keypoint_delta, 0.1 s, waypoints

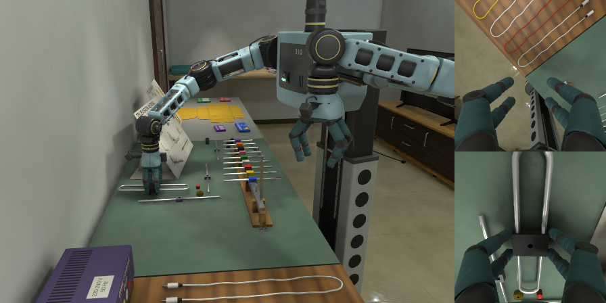R -272 551 1225, 0 100 0, -5 0 100, 53, tips 18 -34 131, 19 35 132, -19 35 131, -19 -36 131. L 188 266 734, 2 100 0, -82 1 57, 50, tips 19 33 131, 19 -33 131, -19 -33 131, -19 33 131. Base. Camera 579, 0 33 94, 100 1 0

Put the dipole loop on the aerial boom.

R499490500501500518503500482t500518495i500473493m500474493r500527493 L500500500496500502503500497t500501500i500499500m500500500r500500500 B500500500
